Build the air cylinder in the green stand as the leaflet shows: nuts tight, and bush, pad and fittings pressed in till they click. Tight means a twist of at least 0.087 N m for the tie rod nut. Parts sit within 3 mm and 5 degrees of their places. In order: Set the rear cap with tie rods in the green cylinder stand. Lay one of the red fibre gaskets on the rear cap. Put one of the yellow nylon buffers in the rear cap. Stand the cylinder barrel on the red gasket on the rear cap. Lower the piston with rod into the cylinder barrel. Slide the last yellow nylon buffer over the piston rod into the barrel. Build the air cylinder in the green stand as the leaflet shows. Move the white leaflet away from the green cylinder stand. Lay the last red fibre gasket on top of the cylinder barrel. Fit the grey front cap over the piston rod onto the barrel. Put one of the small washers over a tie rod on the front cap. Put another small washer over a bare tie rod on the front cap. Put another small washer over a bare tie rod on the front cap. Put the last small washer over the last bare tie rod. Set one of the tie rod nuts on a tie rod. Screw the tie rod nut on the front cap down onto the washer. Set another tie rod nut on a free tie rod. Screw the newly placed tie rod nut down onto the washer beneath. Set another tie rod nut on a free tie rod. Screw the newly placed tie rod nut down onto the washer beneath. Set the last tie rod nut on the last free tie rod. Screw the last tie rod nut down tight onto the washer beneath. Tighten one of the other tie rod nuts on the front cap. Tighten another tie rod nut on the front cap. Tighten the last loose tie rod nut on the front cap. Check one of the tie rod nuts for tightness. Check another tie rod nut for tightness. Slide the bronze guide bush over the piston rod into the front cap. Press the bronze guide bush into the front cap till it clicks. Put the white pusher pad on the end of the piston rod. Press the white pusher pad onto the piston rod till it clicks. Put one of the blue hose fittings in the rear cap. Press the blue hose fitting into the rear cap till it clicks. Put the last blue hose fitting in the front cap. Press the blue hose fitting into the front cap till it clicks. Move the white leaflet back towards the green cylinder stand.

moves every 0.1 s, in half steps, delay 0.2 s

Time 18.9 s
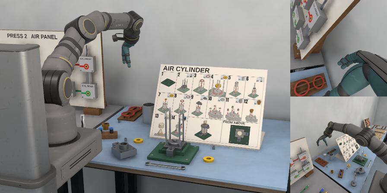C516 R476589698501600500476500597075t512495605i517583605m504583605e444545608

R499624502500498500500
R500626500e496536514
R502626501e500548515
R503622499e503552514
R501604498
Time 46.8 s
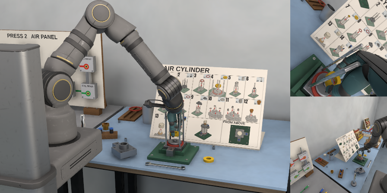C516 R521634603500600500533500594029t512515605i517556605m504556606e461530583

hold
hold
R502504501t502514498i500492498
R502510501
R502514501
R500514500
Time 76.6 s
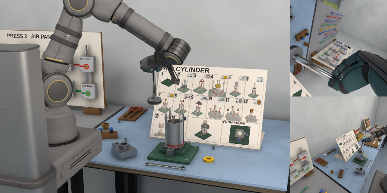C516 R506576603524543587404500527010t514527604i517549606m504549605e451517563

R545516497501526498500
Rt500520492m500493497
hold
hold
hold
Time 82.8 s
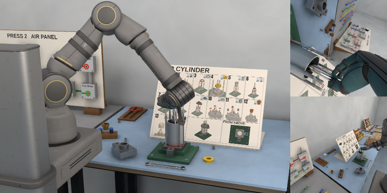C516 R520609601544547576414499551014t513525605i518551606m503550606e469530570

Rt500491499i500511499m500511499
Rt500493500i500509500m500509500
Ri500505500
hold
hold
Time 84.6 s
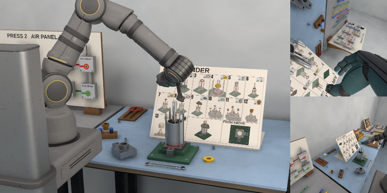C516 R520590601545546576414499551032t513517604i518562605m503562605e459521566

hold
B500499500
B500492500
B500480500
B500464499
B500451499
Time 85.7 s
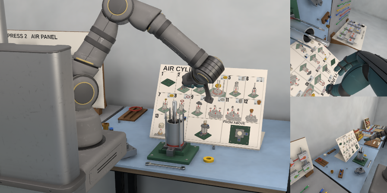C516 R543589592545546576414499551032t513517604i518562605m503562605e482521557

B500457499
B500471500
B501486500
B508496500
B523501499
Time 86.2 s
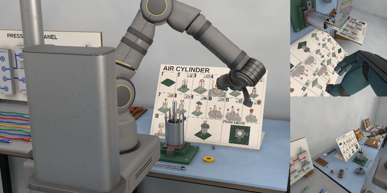C516 R568589583545546576414499552032t513517604i518562605m503562605e506521548

B540501499
B548500500
B546500500
B533500500
B516500499
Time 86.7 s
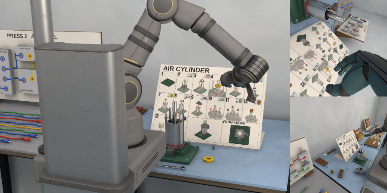C516 R572589596545546576414499552032t513517604i518562605m503562605e511521560

hold
hold
hold
hold
hold
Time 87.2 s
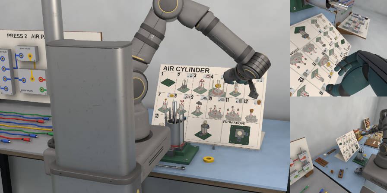C516 R575589603546546576414499552032t513517604i518562605m503562605e514521568

hold
R500498500500498500500
R497494497495492502500t500494500i500506500m500506500
R492490492489480506500t500490500i500510500m500510500
R486494487479464508500
R480504485471452512500
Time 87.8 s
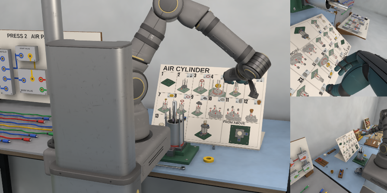C516 R575589603545546576414499551033t513517604i518562605m503562605e514521568

R477518482465442511500
R476526481463440510500
R474532480463438506500
R473534482462438503500
R470538483461438499500
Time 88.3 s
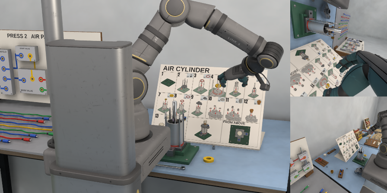C516 R570591599514565575402500519052t513507604i518572605m503571605e520526571

R472542484461438494500
R470544485463438491500
R470548485462438488500
R468550484463438484500
R468556484465438481500
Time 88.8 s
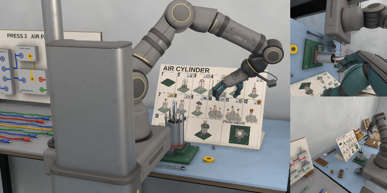C516 R564599595487582556403500477052t513507604i518572605m503572605e522530579

R466560483468438478500
R466564483470438474500
R466572483472438473500
R464582482474438469500
R466596483478442469500
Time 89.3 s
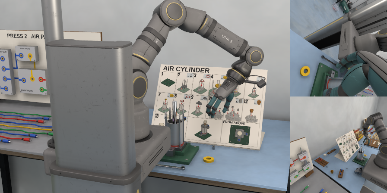C516 R557611590480595524424500436052t513507604i518572605m503572605e515529587

R468606484482446471500
R477598488490462478500
R487578494495478487500
R494546498
R498522499499498497500
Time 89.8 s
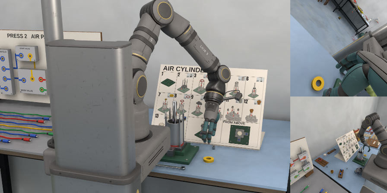C516 R549633585497600501461500408052t513507604i518572605m503572605e506530595

hold
hold
hold
R500518500
R501536498
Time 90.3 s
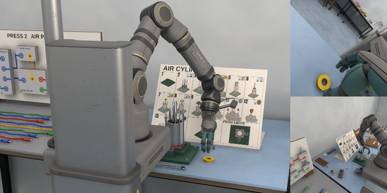C516 R549640585500600500464500407052t513507604i518572605m503572605e507533597

R501550498
R501548498
R500540500
R500530500
R500516500
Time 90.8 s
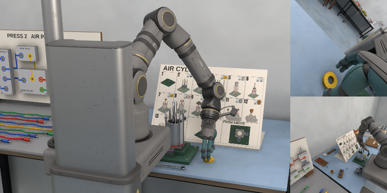C516 R549646584500600500464500407052t513507604i518572605m503572605e509537600

R500508500
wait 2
Rt500504500i500497500m500497500
Rt500506500i500495500m500495500
Rt500506500
Rt500505500i500495500m500495500
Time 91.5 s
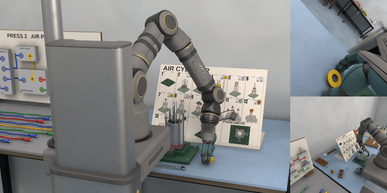C516 R549650584500600500464500407051t513508604i518572605m503571605e510540602

Rt500504500i500495500m500495500
Rt500504500m500495500
Rt500504500i500495500m500495500
Rt500504500m500495500
Rt500504500i500495500m500496500
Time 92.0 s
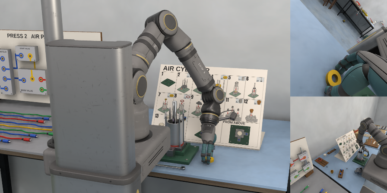C516 R548650584500600500464500407040t513513605i518568605m503564605e510540602

Rt500504500i500495500m500495500
Rt500505500i500495500m500495500
Rt499500500i500495500m500501500
Ri500494500m500501500
Ri500494500
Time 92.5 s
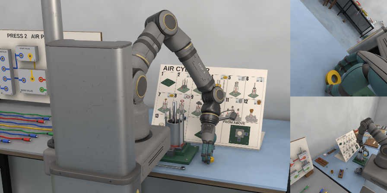C516 R548650584500600500464500407034t513516605i518566606m503559605e510540602

Ri500494500
Ri500493500
R501502503500498500500i500492500
Ri500491499
Rt501500500i500490499
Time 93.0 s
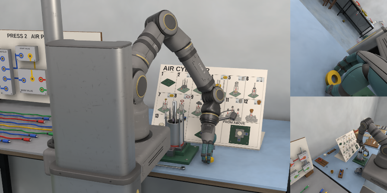C516 R548650584500600500464500407033t512516605i518563606m503560605e510540602

R501504503502500501500t501503500i500495499m500499500
Rt501509498i500493498m500498499
Rt501514498i500491498m500496499
Rt501515497i499490497
Ri499489497m500496499
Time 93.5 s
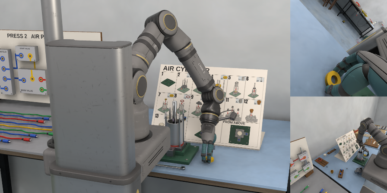C516 R548650584500600500464500407030t513516605i518558606m503559605e510540602

Ri499488497
hold
hold
R501488503
R501472503
R502448501t500511498i500490498
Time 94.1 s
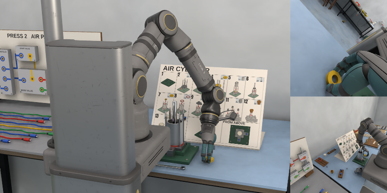C516 R548650584500600500464500407028t513518604i518558606m503558605e510540602

R501428498t500509498i500492498m501497499
R500404500
R500386500i499492498e463432445
R500372500t501511498m500497499e460432435
R500368500t502513498i499491498e460438431
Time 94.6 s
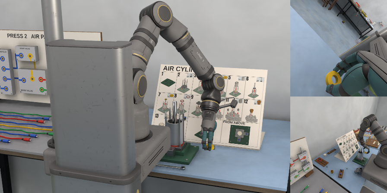C516 R548636584500600500465500406028t512517604i519557606m504558605e506532597

R497368501t502514497m500496499e458446430
R493372506
R475380518i499490497
R452394531
R427420549497498501500
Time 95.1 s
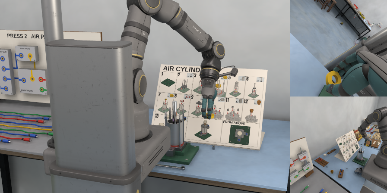C516 R548608585500600501465501406028t512517604i518557606m504558605e497519582

R409448561497496501500
R398480570
R399504568
R418524554500498500500
R442534538
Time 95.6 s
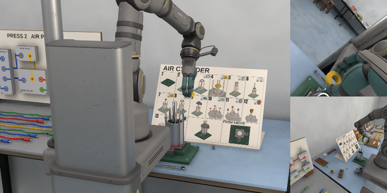C516 R533595595500600500466500406028t512517604i518557606m504558605e489514571

R470530520
R490516509501500503500t501509498i500493498m500498499
hold
hold
Rt501510499
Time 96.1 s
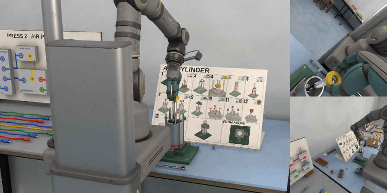C516 R521600602500600500467500405028t512517604i518557606m504558605e487514573

hold
hold
R503502499
hold
R503504499
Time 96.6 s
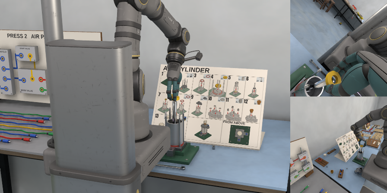C516 R521600602500600500467500406028t512517605i518557605m504558605e487514573

hold
R502504501
R502508501
R502512501
R502514501
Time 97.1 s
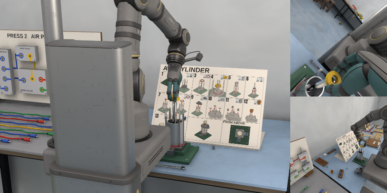C516 R521601602500600500467500406028t512517605i518557605m504558605e488514574

R500514500
R500510500
Rt502510498i499493499
hold
hold
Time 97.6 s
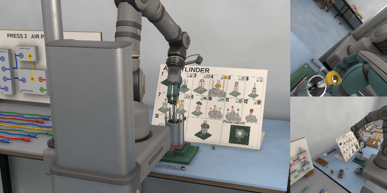C516 R521604602500600500467500405028t512517605i519557605m504558605e488515575

R502520501
R502542501
R502560501
R502562501
R502554501
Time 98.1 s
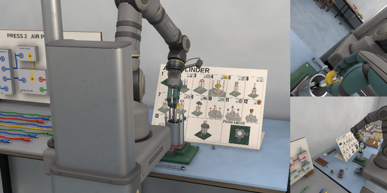C516 R521607602500600500467500405028t513517605i518558606m504558605e488515577

R500542500
R500524500
hold
hold
hold
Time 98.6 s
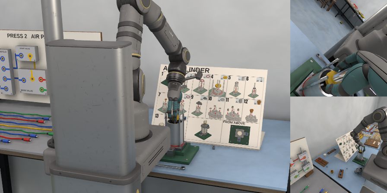C516 R521618602500600500467500406028t513517605i518558606m504558605e489518584

Rt500507499i499494499
Rt500502500i500498500m500499500
Rt500499500i500501500m500501500
Rt500499500i500501500m500502500
Rt500498500i500502500m500502500
Rt500498500i500502500m500503500
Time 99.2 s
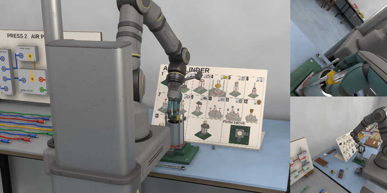C516 R521618602500600500467500406031t513516605i518559606m503559605e489518584

Rt500495500i500507499m500506500
Rt500495500i500509499m500507500
Rt500497500i500507499
hold
hold
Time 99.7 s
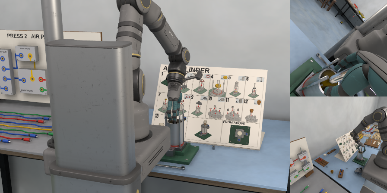C516 R521618602500600500467500406043t513511605i518566606m503566605e489518584

Rm500501500
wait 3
R502486501i500499500
R502468501
R502440501
R500420500
R500402500
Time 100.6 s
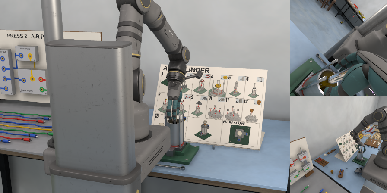C516 R521616602500600500467500406045t513510605i518568605m503568605e489518583

R501396498
R503404499
R503422499
R502452501
hold
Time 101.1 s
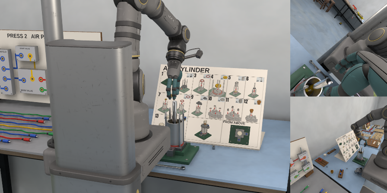C516 R521596602500600501467501405045t513510605i518568605m503568605e487513571

hold
hold
hold
hold
B504500500
B516501501
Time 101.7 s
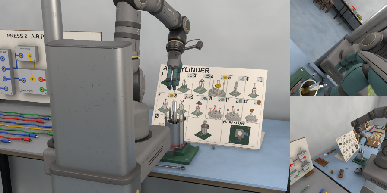C516 R521590602500600500467500406045t513510605i518568605m503568605e487513568

R501500503 B531502502
B540503503
B536502502
B521501501
hold
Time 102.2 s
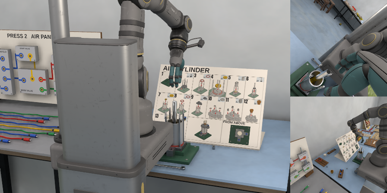C516 R524590614500600500468500405045t513510605i518568605m503568605e490513578

hold
hold
hold
hold
hold
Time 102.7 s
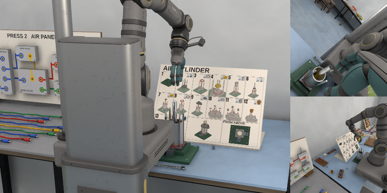C516 R525590617500600500468500405045t513510605i518568605m503568605e491513583

hold
R502468501t500496500i500505500m500505500
R500436504500496500500t500490500i500511500m500510500
R494412519500480500500t500486500i500515500m500514500
R486414538500460500500
R478432556500442500500
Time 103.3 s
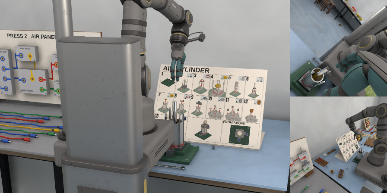C516 R525584617500600500469500405057t513505605i518575606m503574605e491512581

R473454567500430500500
R471470572500426500500
R471478572500424500500
R470484574500424500500
R471486572500424500500
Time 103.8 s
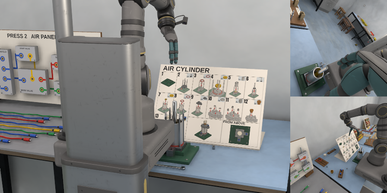C516 R520572629500600500514500401074t513496605i518583605m503583605e489512581

R473490573500424500500
R473490573500424500500
R473492573500424500500
R471492572502424501500
R472494571502424501500
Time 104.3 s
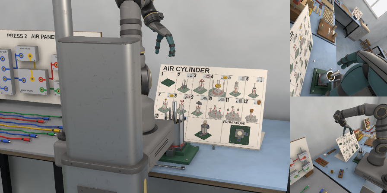C516 R513569645500600500566500424074t513496605i518583605m503583605e486513586

R472494571502424501500
R474496571500424500500
R473498573500424500500
R473498573500424500500
R472498571502424501500
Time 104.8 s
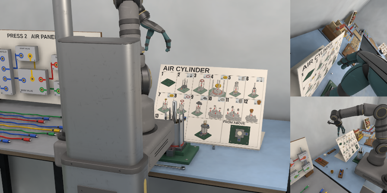C516 R507568659500600500594500467074t513496605i518583605m503583605e484514587

R472500571502424501500
R472500571502424501500
R474502571502424501500
R474502571502424501500
R474504571502424501500
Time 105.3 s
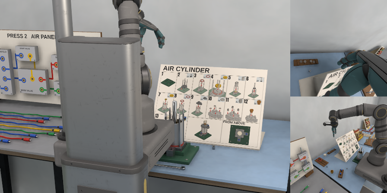C516 R500568676500600499596500529074t513496605i518583605m503583605e484514588

R474504571502424501500
R476506572502424501500
R474508571501424503500
R474510570501428503500
R478510567501430503500
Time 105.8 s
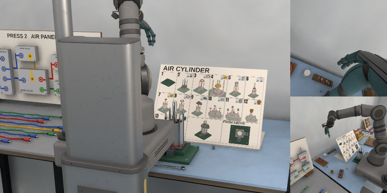C516 R494569692501600500565500576074t513496605i518583605m503583605e484515591

R479510563502434501500
R480512561502436501500
R478514560502436501500
R476518561499434502500
R476524566499430502500
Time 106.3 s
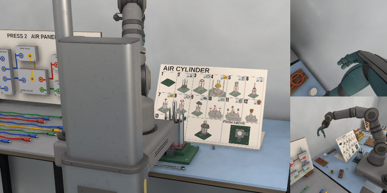C516 R488571706500600500519500598074t513496605i518583605m503583605e487519600

R476536566499430502500
R482564553502444501500
R487592536502460501500
R493614517502480501500
R498622506
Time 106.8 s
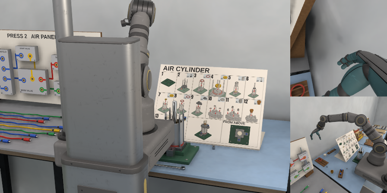C516 R483580719500600499472501596074t513496605i518583605m503583605e494530616

R502626501
R503626499
R503626499
R500626500
R501626498
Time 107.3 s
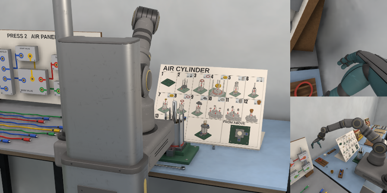C516 R482606721500600500466500594074t513496605i518583605m503583605e497537621

R500620500
R501602498
R501580498
R501546498
hold
